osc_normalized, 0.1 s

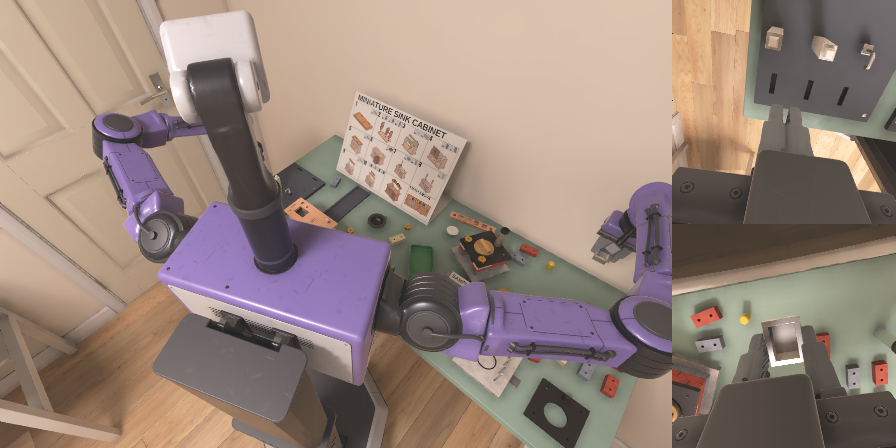R 464 -656 147, 17 -8 -98, -42 -91 0, 34. L 521 377 94, 0 0 -100, -42 -91 0, 5. Base. Camera -181 -202 865, 58 24 -78, 33 -94 -5

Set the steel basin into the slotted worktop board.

[-0.011, 0.141, 0.029, 0.005, -0.007, 0.067, 0.49, 0.000, 0.000, 0.000, 0.000, 0.000, 0.000, 0.85, 0.000, 0.000, 0.000]
